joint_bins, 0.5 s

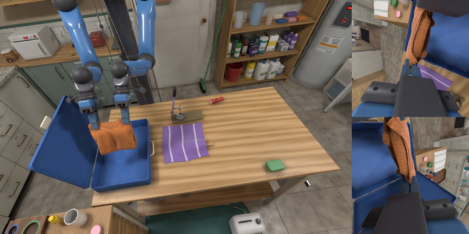R joints -15 28 94 -8 -88 -78, 684 -94 292, 57 0 -82, 82 1 57, 8. L joints -18 29 93 -5 -86 -73, 682 42 294, 57 -9 -81, -82 -3 -57, 7. Torso joints 837. Base. Camera 1176 251 837, -66 2 -75, 13 99 -8

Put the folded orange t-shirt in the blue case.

129 128 128 128 128 128 13 127 128 128 128 128 128 19 128 128 129 128
